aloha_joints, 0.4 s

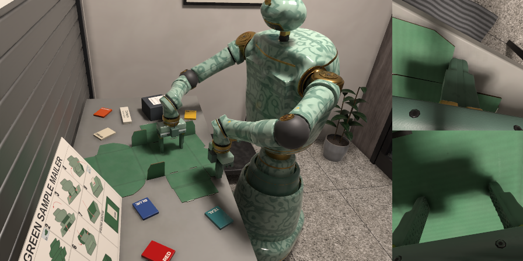R joints 67 18 -67 85 98 -117 7, 517 -66 15, 0 4 -100, -100 -2 0, 75. L joints 101 37 -118 117 99 -78 106, 409 157 14, -1 1 -100, -1 100 1, 0. Torso joints 261. Base. Camera 887 953 790, -36 -77 -53, -92 40 5
[1.765, 0.649, -2.055, 2.050, 1.729, -1.361, 1.846, 0.00, 1.175, 0.306, -1.164, 1.490, 1.708, -2.050, 0.127, 0.68, 0.261, 0.000, 0.000, 0.000]

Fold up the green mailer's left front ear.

[1.845, 0.622, -2.022, 2.076, 1.836, -1.399, 1.875, 0.00, 1.154, 0.304, -1.159, 1.476, 1.681, -2.025, 0.093, 0.68, 0.261, 0.000, 0.000, 0.000]
